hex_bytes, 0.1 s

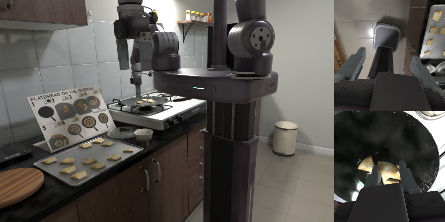R -199 279 1471, 1 100 0, -18 0 98, 39. L -90 39 632, 0 100 0, -68 0 74, 94. Base. Camera 464, -1 26 97, 100 4 0

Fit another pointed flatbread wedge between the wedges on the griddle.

8008008008008008009F2800800800800800800000800800800
